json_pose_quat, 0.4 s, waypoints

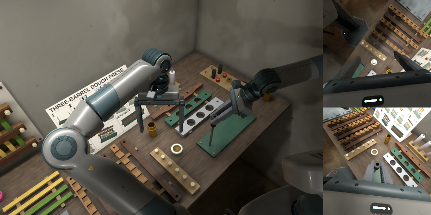R 509 9 218, 20 58 -79, 94 -33 0, 22. L 465 242 311, -19 7 -98, 32 95 0, 128. Base. Camera -39 345 997, 65 -14 -75, -28 -96 -6
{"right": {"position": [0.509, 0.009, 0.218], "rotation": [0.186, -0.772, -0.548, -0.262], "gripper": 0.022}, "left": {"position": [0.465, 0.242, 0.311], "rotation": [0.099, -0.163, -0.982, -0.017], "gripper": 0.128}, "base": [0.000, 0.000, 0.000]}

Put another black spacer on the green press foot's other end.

{"right": {"position": [0.509, 0.009, 0.206], "gripper": 0.012}, "base": [0.000, 0.000, -0.001]}
